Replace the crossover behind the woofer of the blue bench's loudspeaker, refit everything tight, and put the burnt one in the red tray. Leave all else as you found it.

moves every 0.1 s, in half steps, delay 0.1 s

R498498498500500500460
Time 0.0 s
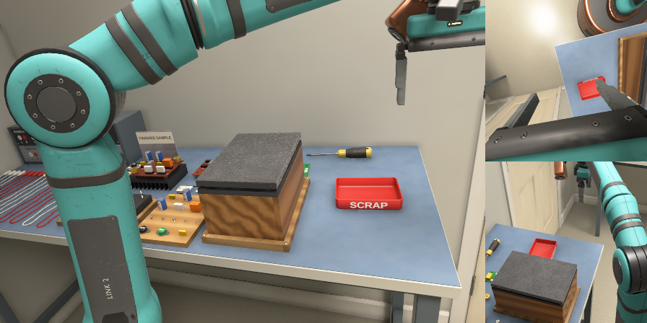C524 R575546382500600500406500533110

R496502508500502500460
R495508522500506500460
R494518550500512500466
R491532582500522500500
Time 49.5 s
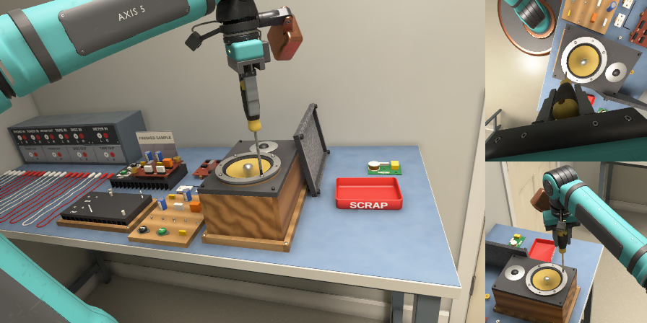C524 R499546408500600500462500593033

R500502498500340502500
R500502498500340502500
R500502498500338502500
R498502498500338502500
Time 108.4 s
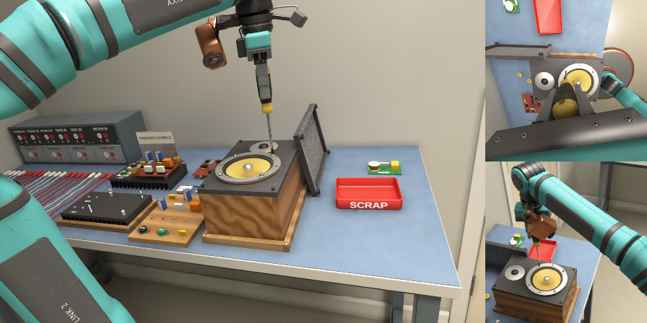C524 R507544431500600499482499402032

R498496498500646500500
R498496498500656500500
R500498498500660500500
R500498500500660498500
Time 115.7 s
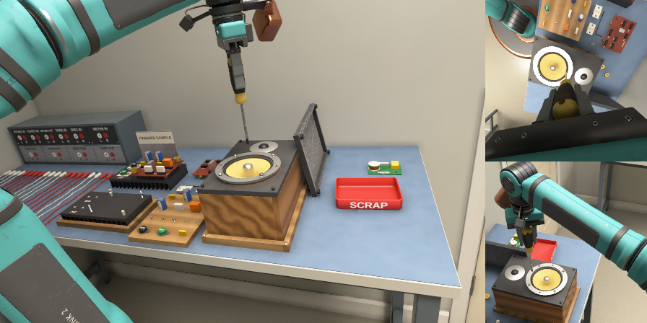C524 R493538436500600500491500600032

R472496507500656500500
R472496507500656500500
R470496507500652500500
R470496507500636500500
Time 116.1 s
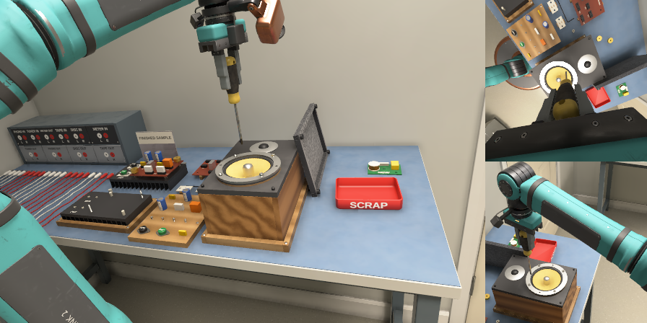C524 R488538437501600500572499569032

R474498507500614500500
R480504505500578500500
R486510502500546502500
R492510500
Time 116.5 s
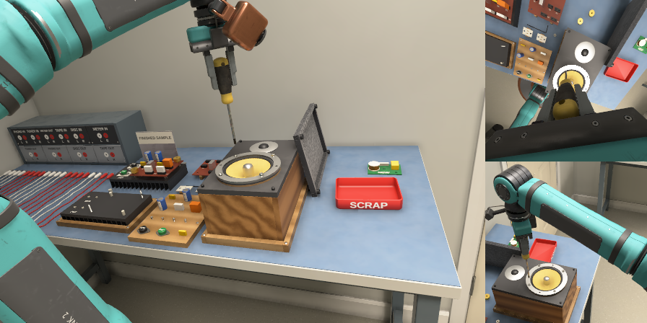C524 R485539439501600500598499519032

hold
hold
hold
hold
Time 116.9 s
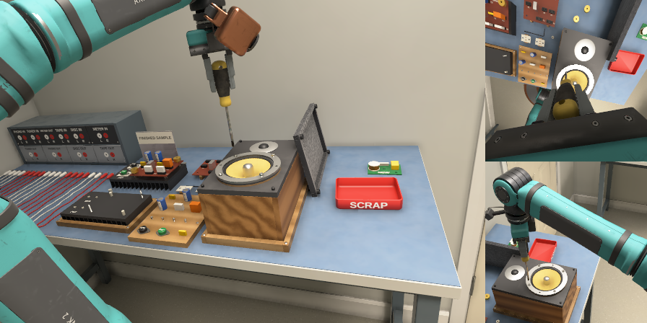C524 R484540439500600500599500513032

hold
R500498498502502500500
hold
hold
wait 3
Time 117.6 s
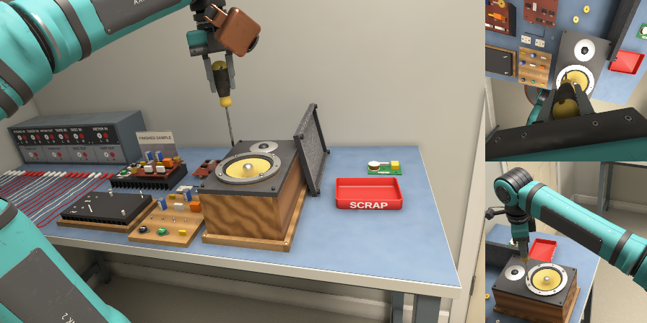C524 R484540439500600501599500512032

R498512498
R500524498
R500530498
R500528498
R498522498
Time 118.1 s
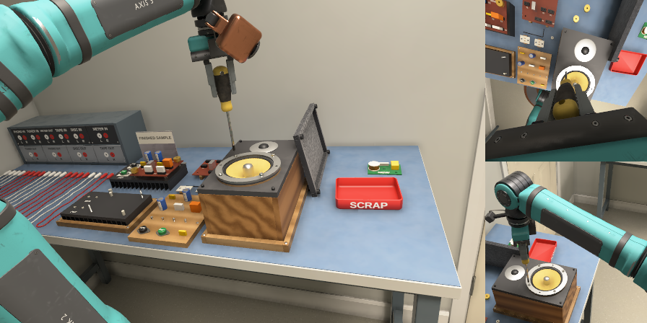C524 R484543439500600501599500512032

R498520498500492498500
R498512498500454498500
R498506498500408500500
R500504498500370500500
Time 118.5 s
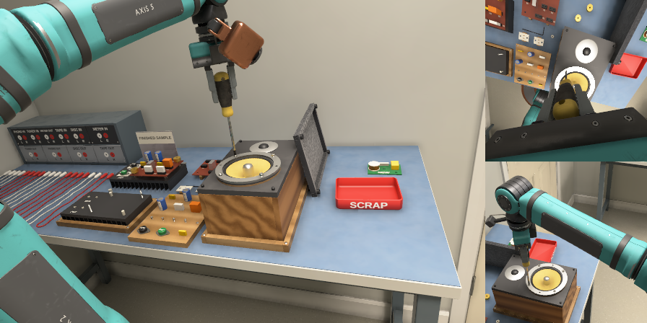C524 R484546439501600500596499528032

R500504498498350500500
R500504498500342500500
R498504498500338500500
R498504498500336500500
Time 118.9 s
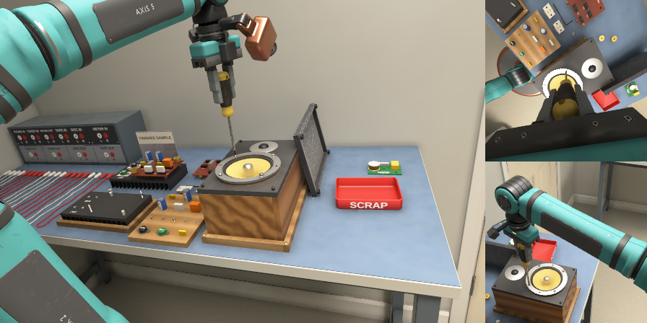C524 R484546439500600500558500582032

R498502498500338500500
R500502498500366500500
R500502498500410502500
hold
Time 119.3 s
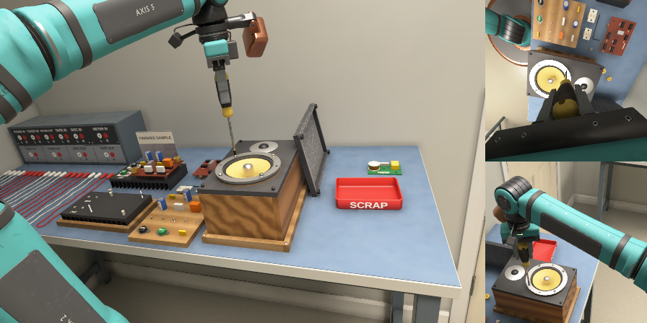C524 R484546439500600500484500599032

hold
hold
hold
hold
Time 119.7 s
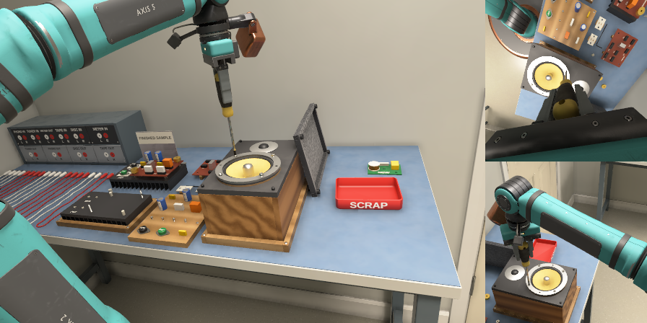C524 R484546439500600500471500596032

R498502498500492500500
R498502498500454500500
R498502498500410500500
R500502498500372500500
R500502498500350502500
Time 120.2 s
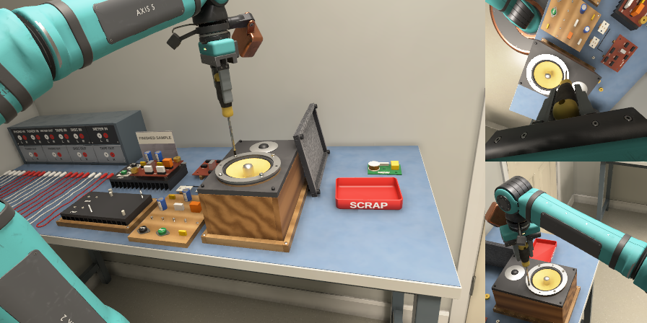C524 R484546439500600500456500590032

R500502498500342502500
R500502498500340502500
R500502498500338502500
R500502498500338502500
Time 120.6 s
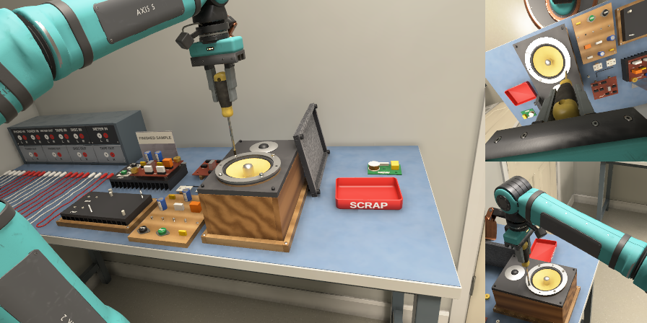C524 R484546439500600499406500533032

R500502498500338502500
R500502498500338500500
R500502498500338500500
R498502498500338500500
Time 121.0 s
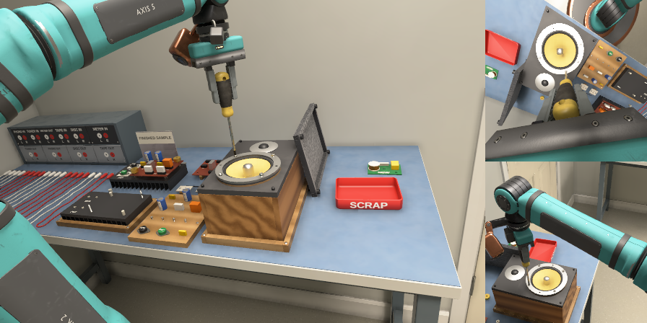C524 R484546439500600499412500453032

R500502498500338500500
R500502498500338500500
R500500498500354500500
R500494498500398500500
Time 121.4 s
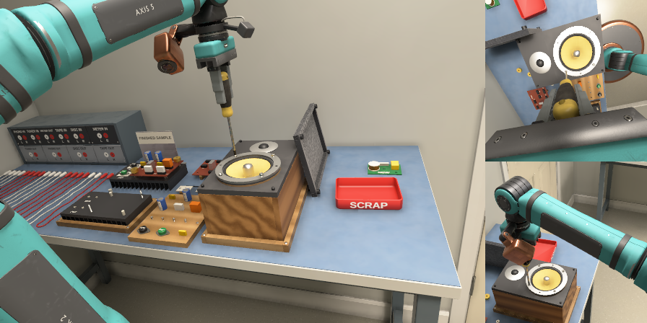C524 R484546439501600500485500401032

R498490498500458500500
R498488498500534500500
R498490498500594500500
R498492498500634500500
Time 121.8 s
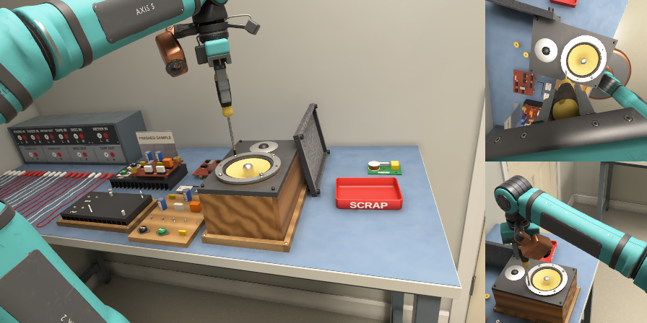C524 R484545439501600500505500400032

R500496498500652500500
R500496498500658500500
R500498498502660500500
R500498498502660500500
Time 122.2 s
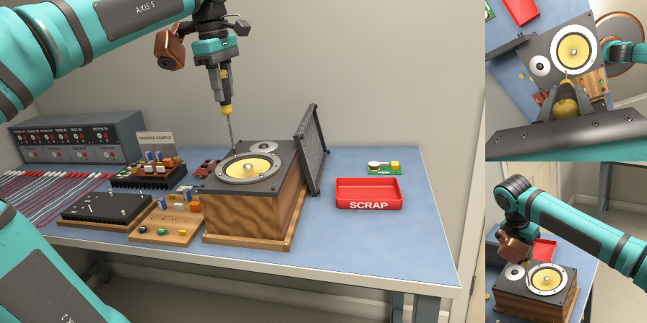C524 R484545439500600499444499417032

R498498498502662498500
R498498498500662498500
R498498498500662500500
R498498498500660500500
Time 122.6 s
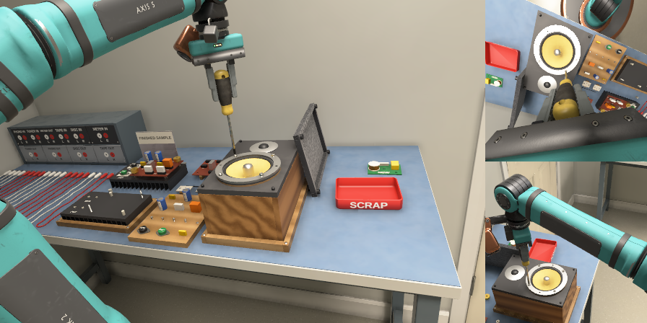C524 R484545439500600500401500486032

R500498498500660500500
R500496498500662498500
R500496498500662498500
R498496498500662498500
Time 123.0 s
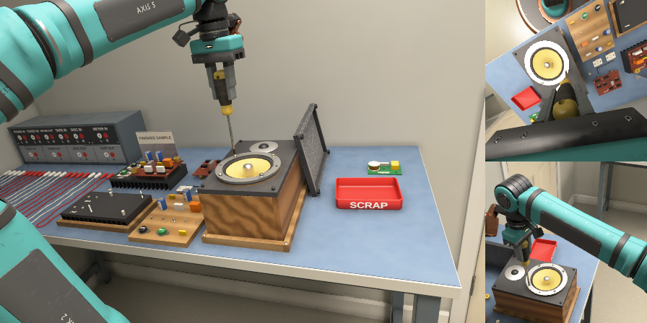C524 R484545439499600500422499563032

R498498498500662498500
R498498498500660500500
R500498498500660500500
R500498498500660500500
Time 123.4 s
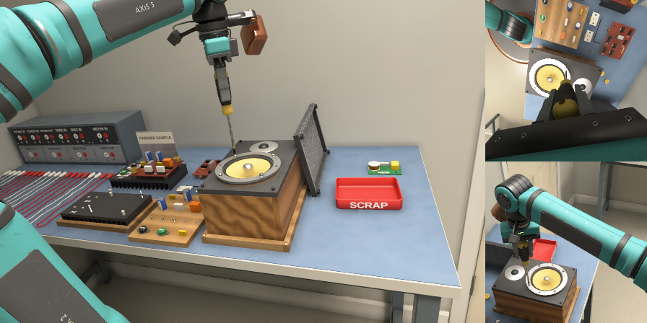C524 R484545439500600500494500600032

R500498498500662498500
R498498498498662498500
R498498498498662500500
R498498498500648500500
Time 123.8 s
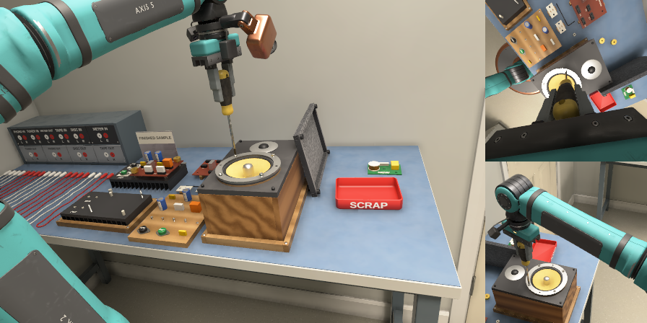C524 R484545439501600500576499565032

R500506498500606500500
R500510498
R500510498500526500500
hold
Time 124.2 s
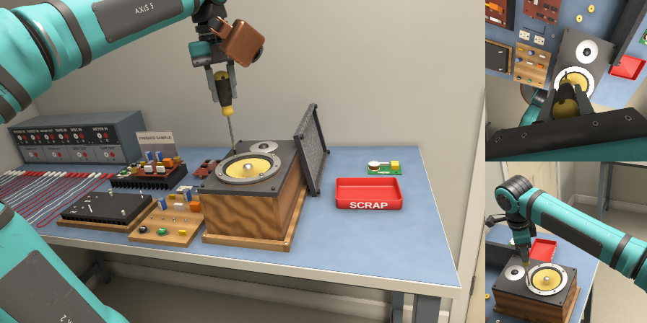C524 R484546439500600500599500515032

hold
hold
hold
R498502498500454500500
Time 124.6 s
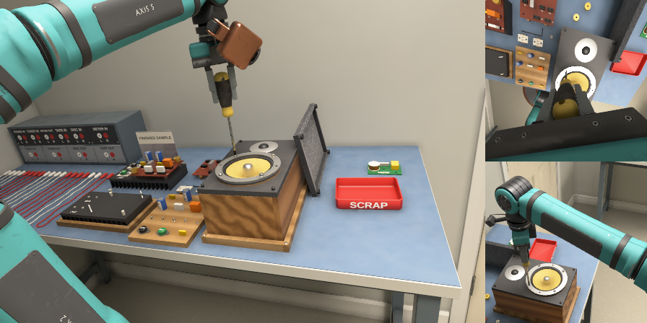C524 R484546439500600500599500513032

R498502498500408500500
R498502498500366500500
R498502498500346500500
R500502498500340502500
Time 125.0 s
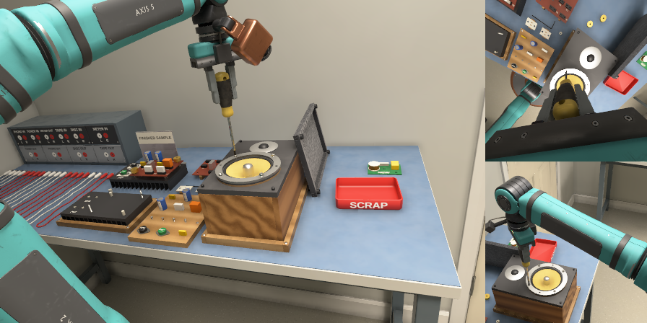C524 R484546439500600500580500560032

R500502498500338502500
R500502498500338502500
R498502498500336500500
R498502498500336500500
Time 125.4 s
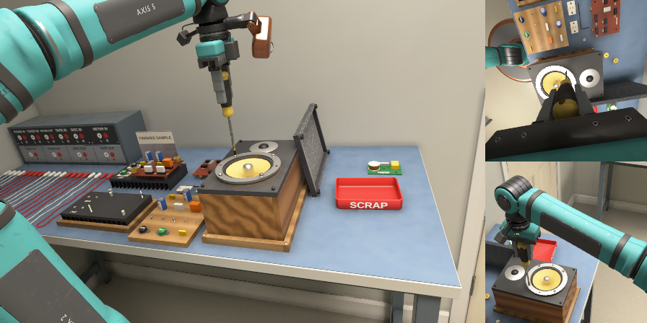C524 R484546439500600500520500598032

R498502498500336500500
R500502498500336502500
R500502496500336502500
R500502496500336502500
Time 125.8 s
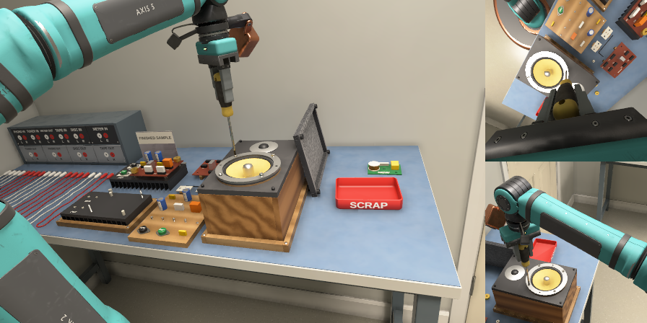C524 R484546439500600499442501581032

R500502496500336502500
R500502498500336502500
R500502498500336502500
R500502498500336502500
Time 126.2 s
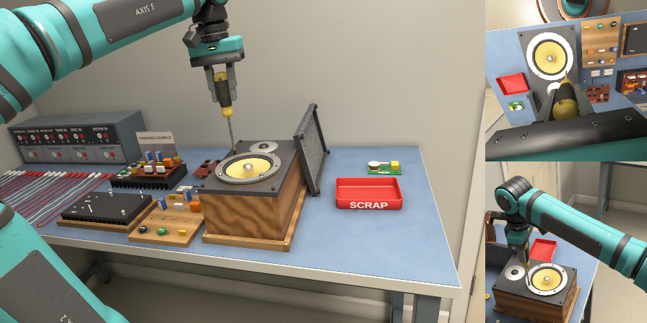C524 R484546439500600500400500501032

R500502498500336502500
R500502498500336500500
R498502498500336500500
R498502498500336500500
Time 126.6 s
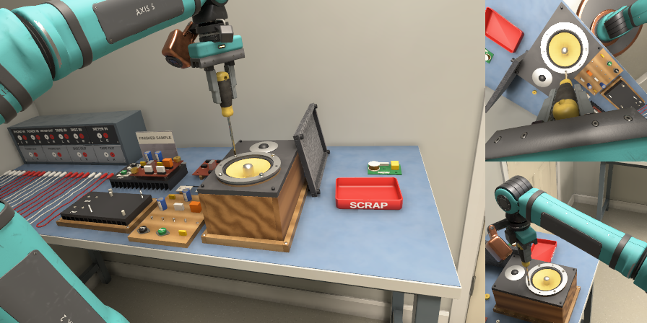C524 R484546439500600500424500435032

R500502498498336500500
R500502498498342500500
R500496498498378500500
R500490498498428500500
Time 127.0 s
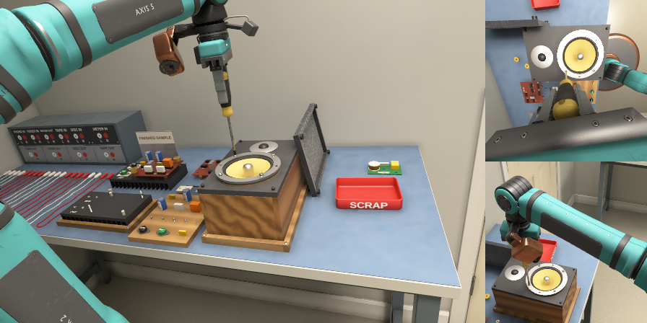C524 R484546439501600500496500400032

R498488498500504500500
R498488498500572500500
R498492498500622500500
R500496498500646500500
